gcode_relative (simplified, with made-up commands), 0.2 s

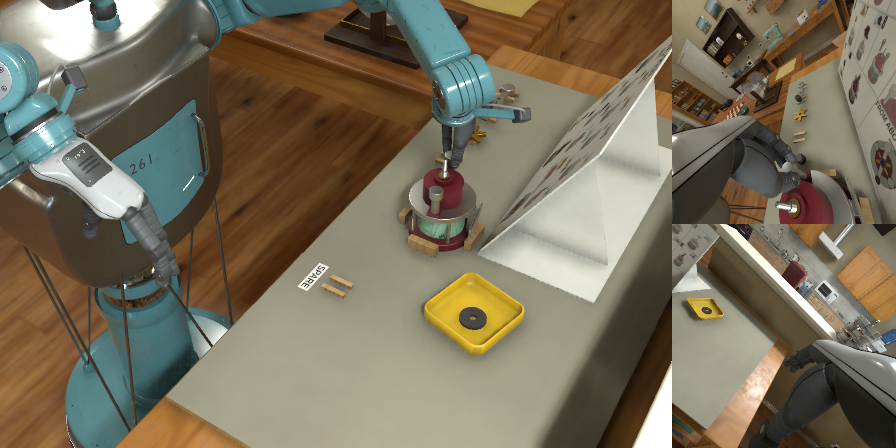R 433 -305 316, 0 0 -100, 100 0 0, 96, tips 15 -12 123, 21 106 124, 4 106 125. L 562 236 138, 0 0 -100, 57 -82 0, 13, tips 15 -32 124, 24 -58 126, 7 -62 125. Base. Camera 993 -702 944, -42 60 -68, 83 55 -3

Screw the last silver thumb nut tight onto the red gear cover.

T2 G91 G1 X0.2 Y-0.1 Z-4.0 A0.0 B0.0 C0.0 S0.3
